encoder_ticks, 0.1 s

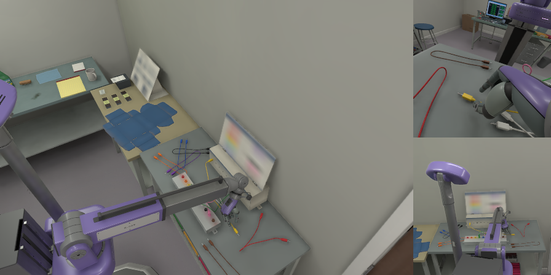R joints -9 79 305 157 114 5, 729 3 45, 12 -41 -90, -98 -18 -5, 8, tips 15 29 122, 15 67 123, 6 36 86, -8 31 78, -19 32 70. Torso joints 697. Base. Camera 400 -661 1392, 21 68 -70, 95 -32 -3
1948,2946,305,3838,3341,2107,8,15,29,122,15,67,123,6,36,86,-8,31,78,-19,32,70,697,0,0,2048

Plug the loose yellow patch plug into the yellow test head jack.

1954,2942,306,3835,3335,2103,8,15,29,122,15,67,123,6,36,86,-8,30,77,-18,32,70,697,0,0,2048
